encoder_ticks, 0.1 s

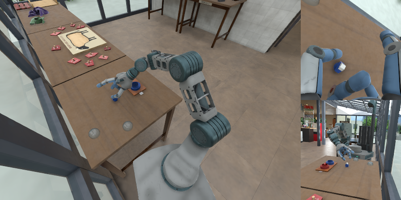R joints 58 -74 42 81 -51 25 55, 561 236 86, 4 75 -67, 100 -5 1, 59, tips 0 -39 157, 93 0 158, 0 39 158, 24 0 98. Torso joints 487. Base. Camera 12 143 651, 59 -16 -79, -26 -96 0
2703,1202,2520,2975,1471,2330,2676,59,0,-39,157,93,0,158,0,39,158,24,0,98,487,0,0,2048

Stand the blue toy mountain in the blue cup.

2704,1200,2531,2980,1477,2321,2665,59,0,-39,157,93,0,158,0,39,158,23,0,99,486,0,0,2048
